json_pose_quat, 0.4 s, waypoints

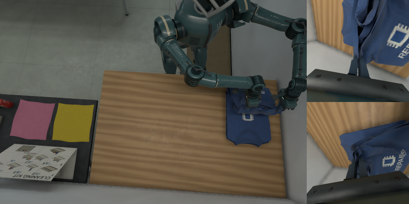R 572 100 990, 42 4 -90, -83 41 -37, 7. L 642 271 979, 40 -4 -91, -84 39 -39, 5. Base. Camera 585 -459 2018, -21 6 -98, 33 94 -1
{"right": {"position": [0.572, 0.100, 0.990], "rotation": [0.193, -0.535, 0.816, -0.102], "gripper": 0.007}, "left": {"position": [0.642, 0.271, 0.979], "rotation": [0.160, -0.537, 0.818, -0.132], "gripper": 0.005}, "base": [0.000, 0.000, 0.000]}

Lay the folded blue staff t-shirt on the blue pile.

{"right": {"position": [0.635, 0.072, 0.940], "rotation": [0.196, -0.534, 0.816, -0.100], "gripper": 0.005}, "left": {"position": [0.699, 0.245, 0.928], "rotation": [0.150, -0.538, 0.819, -0.134], "gripper": 0.000}}
